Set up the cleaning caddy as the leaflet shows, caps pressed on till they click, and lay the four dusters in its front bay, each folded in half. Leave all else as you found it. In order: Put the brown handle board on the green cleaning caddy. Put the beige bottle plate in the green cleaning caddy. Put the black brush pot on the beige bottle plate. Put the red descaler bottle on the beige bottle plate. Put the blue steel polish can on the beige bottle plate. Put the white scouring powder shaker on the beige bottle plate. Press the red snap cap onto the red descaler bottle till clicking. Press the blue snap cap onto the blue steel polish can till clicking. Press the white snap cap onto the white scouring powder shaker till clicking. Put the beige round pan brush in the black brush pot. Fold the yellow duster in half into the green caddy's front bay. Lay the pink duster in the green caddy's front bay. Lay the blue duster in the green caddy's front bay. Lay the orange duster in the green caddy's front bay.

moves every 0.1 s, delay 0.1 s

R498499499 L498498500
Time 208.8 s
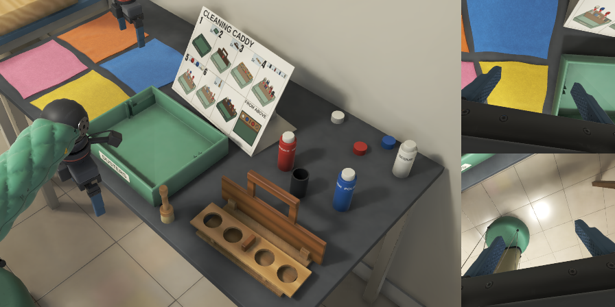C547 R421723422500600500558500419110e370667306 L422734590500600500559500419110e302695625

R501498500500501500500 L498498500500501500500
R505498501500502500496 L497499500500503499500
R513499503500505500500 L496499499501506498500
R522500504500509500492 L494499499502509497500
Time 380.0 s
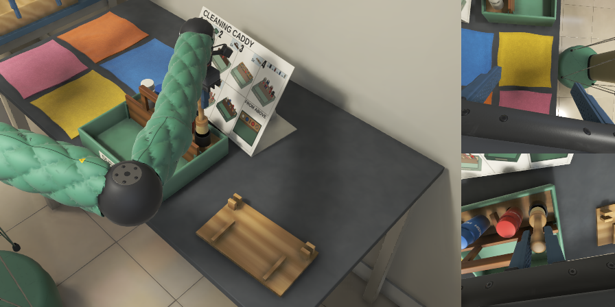C547 R479737513500600500571500429021e452682389 L361703578523592467418500443110e240682654

R499507500
R499511499
R499516499
R499518500
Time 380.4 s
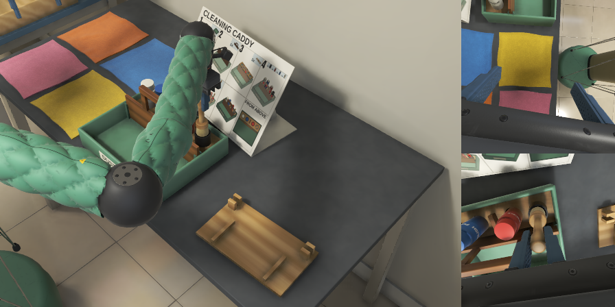C547 R479741513500600500571500429021e452683389 L361703578523592467418500443110e240682654

R499519500
R498519500e502504506
R498519500
R499518500
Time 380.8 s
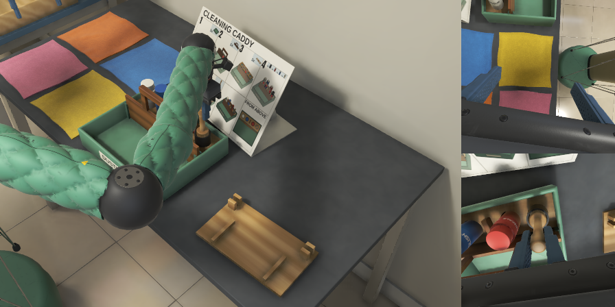C547 R479749513500600500571500429021e452684389 L361703578523592467418500443110e240682654

R498517500
R499514500
R499509500
R498505499
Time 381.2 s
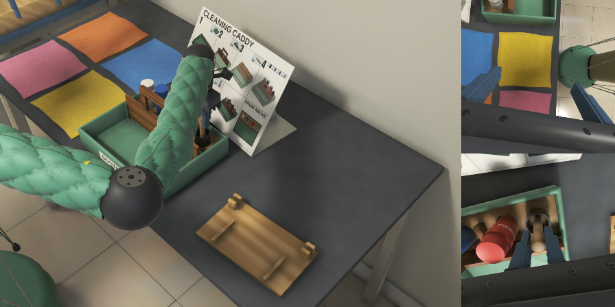C547 R479757513500600500571500429021e452686390 L361703578523592467418500443110e240682654

R498501499
hold
R499498500
hold
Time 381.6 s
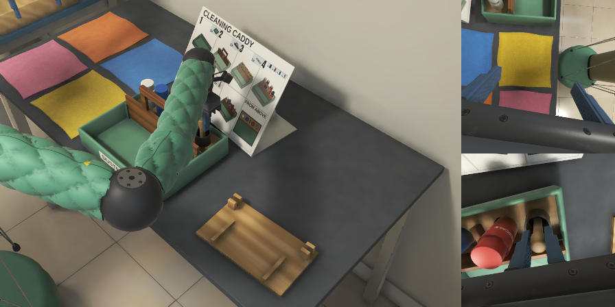C547 R479758513500600500571500429021e452687390 L361703578523592467418500443110e240682654

R499498500500500500516
hold
hold
hold
hold
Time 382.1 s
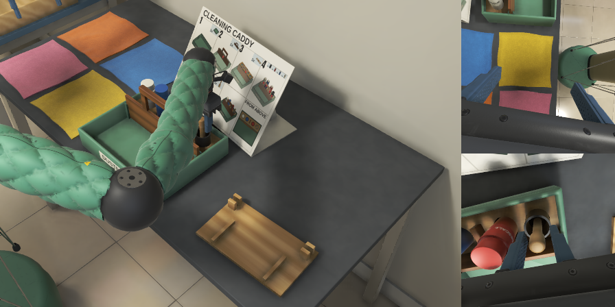C547 R479758513500600500571500429037e452687390 L361703578523592467418500443110e240682654

R498494500
R498489500
R499479500
R499472500
R498464500
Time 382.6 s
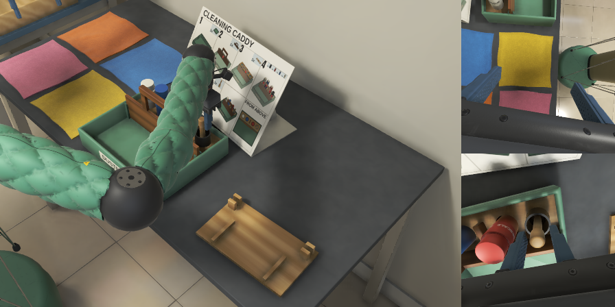C547 R479753513500600500571500429037e451685389 L361703578523592467418500443110e240682654

R498460500
R498460500e503491506
R499467500e503492506
R499475500
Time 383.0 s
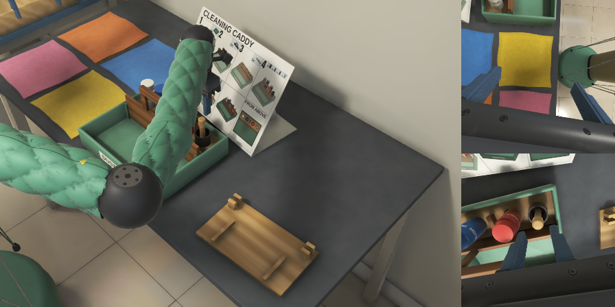C547 R479740513500600500571500429037e452682389 L361703578523592467418500443110e240682654

R499485500
R499492500
hold
R498498500
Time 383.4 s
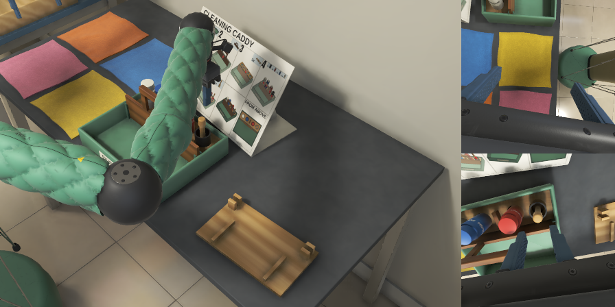C547 R479733513500600500571500429037e452680389 L361703578523592467418500443110e240682654

hold
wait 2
R496498500500498499500 L498501501
R492498501500495499500 L498504501501499500495
R485498503500491500500 L497510503502499501500
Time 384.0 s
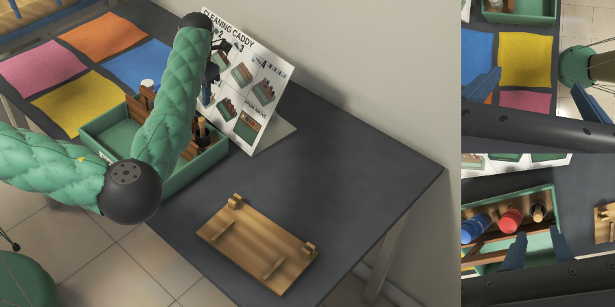C547 R478733513500600500572500431037e452680389 L361704578523592467418500443110e240682654

R479498505500488500503 L497514504503499502489
R474499506500485500500 L497519505504498503500
R470499506500482500500 L497521506504498503495
R468499507500481500500 L497523506504498503500
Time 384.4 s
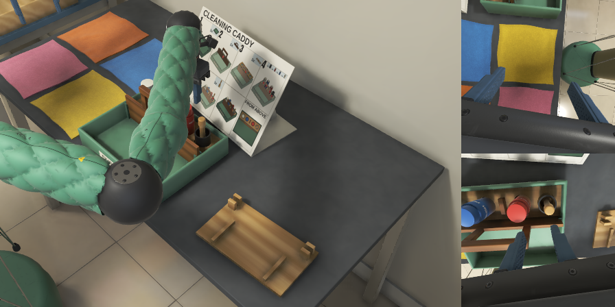C547 R470733515500600500584500445040e452681389 L360711580521594472419500441094e240684654

R469498507500481500503 L497522506504497503494
R469498507500481500500 L497522506505497503500
R469498506500482500500e504500512 L497522506505498503495
R469498506500481500500e504500512 L497522506504498503500e503504500
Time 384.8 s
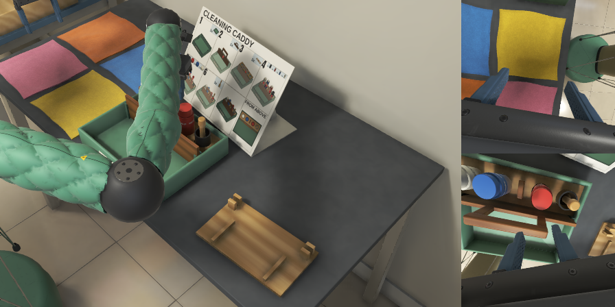C547 R456733518501600500596499472043e453681391 L360722583517596479422500438083e241687653

R469498507500481500503e504502514 L497522507504498503494
R469499507500481500500e505503515 L496522507504498503500
R468499507500481500500 L496523506505498503495
R468499507500481500500 L497524506504497504500
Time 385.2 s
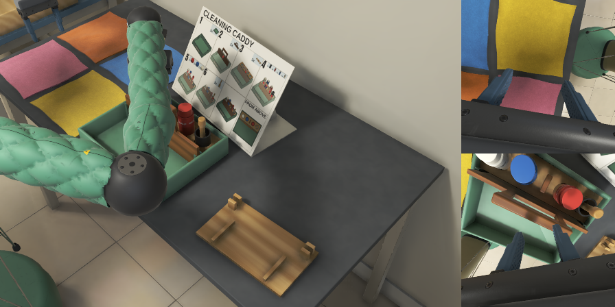C547 R446733520501600500600499496046e453681394 L359731585513598484423500436072e241687653

R469497508500482501504 L498519507504497503494
R468501508500482501500 L497522506504498503500
R467503511500481500500 L496522506504498503495
R465507516500481500500 L496522505504498504500
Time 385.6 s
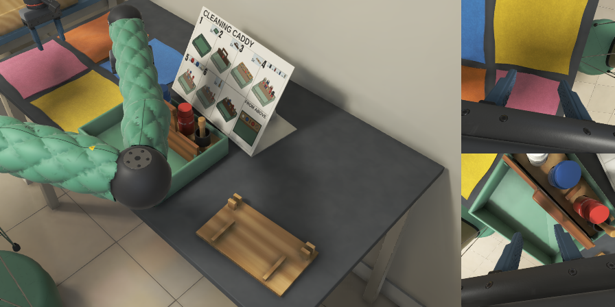C547 R431734525500600500596499526050e456683401 L358741589508599491426500433061e242692653

R463511521500482500500 L497522506504498504495e509506498
R462516526500483500500 L497522506504498503500e508505498
R463520530500484500500 L497522506504498503496
R463523531500486500500 L497523505503498503500
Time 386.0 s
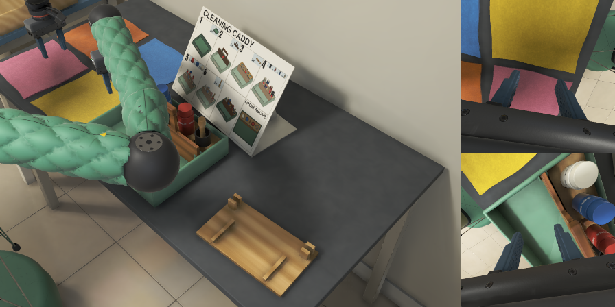C547 R417741535500600500587500549050e458687416 L357751591503600496428500431052e244694652

R464522532500486500500 L498522504503498502500
R465523531500487500500e501516551 L497522503502499502500
R466525530500487500500e499516550 L497522502502499501500
R470531526500489500500e497520543 L498522501
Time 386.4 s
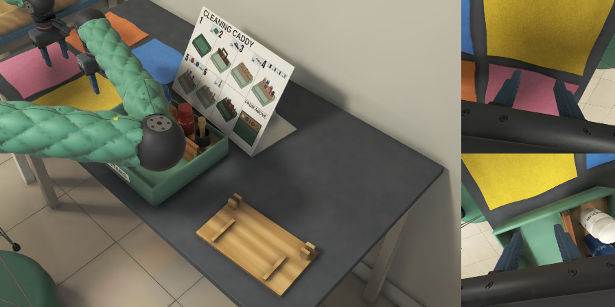C547 R403751548500600500576500565050e459693435 L357761593500600499429500429052e246698652

R476538520500491500500e495524534 L499522500
R486540511501495500500e495522519 L499520499
R494537504 L499517499
R499527500 L499512499
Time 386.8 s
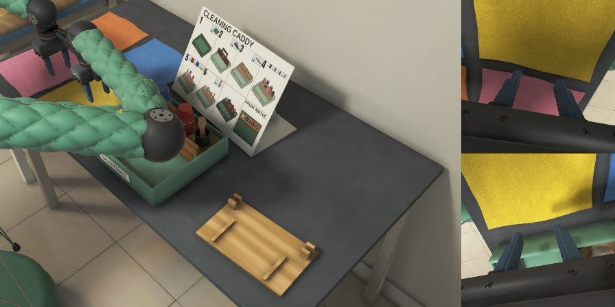C547 R397767554500600500570500571050e458702444 L357770593500600500430500429052e246702651

R500517499 L499507499
R500507499
L499500500
R499498500
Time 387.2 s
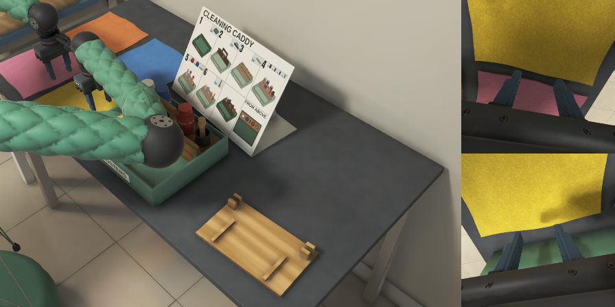C547 R397772554500600500570500571050e457704444 L357772593501600500430500429052e245703650

hold
R499499500 L499500500
R499504499 L499504499
R499510499 L499510499500500501500
R498516499 L500517499
